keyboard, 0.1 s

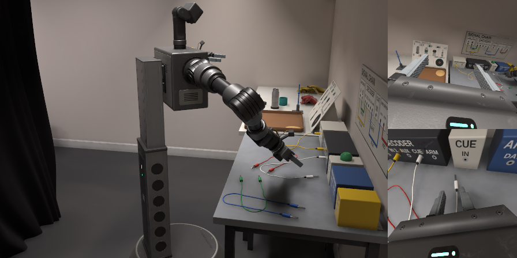R 453 651 1549, 75 65 14, 18 0 -98, 34. L 166 279 2342, 95 7 -30, -30 7 -95, 110. Base. Camera 1551, 0 30 95, 100 2 0

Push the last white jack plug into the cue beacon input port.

R> d3 f4 w1 e1
